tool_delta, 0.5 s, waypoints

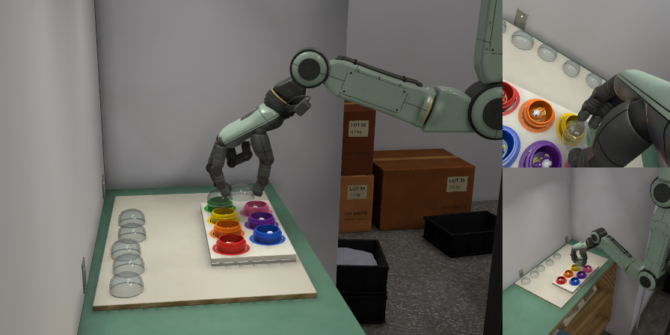R -17 371 1179, -1 100 1, -100 -1 7, 41, tips 20 25 149, 31 85 150, 8 85 149, -13 51 67. Base. Camera 464, 0 27 96, 100 -1 0

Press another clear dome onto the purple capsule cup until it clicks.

R523460523501501500485t501512498i499493499m500495498r500500500 B500500500
